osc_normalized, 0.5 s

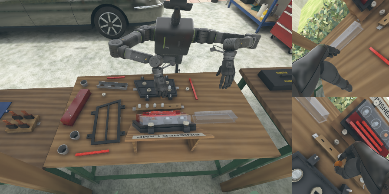R 566 -60 74, 1 0 -100, 92 39 1, 6, tips 15 31 124, 15 61 125, 7 44 66, -10 40 58, -21 40 53. L 463 300 137, 0 0 -100, -100 1 0, 96, tips 15 12 123, 21 -106 124, 4 -106 125, -13 -107 122, -28 -104 102. Base. Camera 1169 -103 783, -63 -7 -77, -10 100 -1

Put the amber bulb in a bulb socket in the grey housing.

[-0.396, -0.485, 0.007, 0.000, 0.000, 0.000, 1.00, 0.000, 0.000, 0.000, 0.000, 0.000, 0.000, 0.001, 0.004, -0.016, 0.001, 0.005, -0.007, -0.001, 0.004, -0.007, -0.001, -0.002, 0.001, 0.000, 0.000, 0.000, -1.00, 0.000, 0.000, 0.000, 0.000, 0.000, 0.000, 0.000, 0.000, 0.000, 0.000, 0.000, 0.000, 0.000, 0.000, 0.000, 0.000, 0.000, 0.000]
